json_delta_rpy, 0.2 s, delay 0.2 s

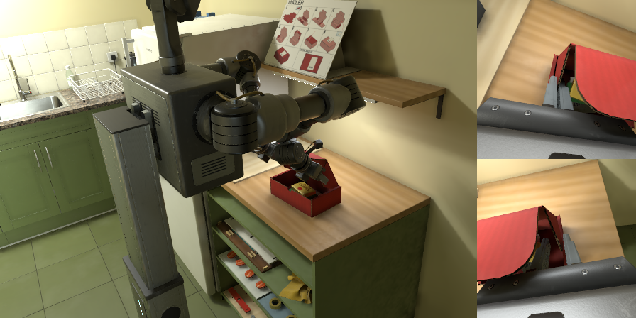R 523 -42 136, 69 5 -72, 7 -100 0, 26. L 509 166 134, 69 4 -73, 6 -100 0, 2. Base. Camera -344 -984 843, 45 78 -43, 84 -53 -8

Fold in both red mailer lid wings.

{"right": {"position": {"x": -16.0, "y": -14.8, "z": 12.6}, "rotation": {"roll": 9.1, "pitch": 5.3, "yaw": -2.9}, "grip": 0.27}, "left": {"grip": 0.00}}
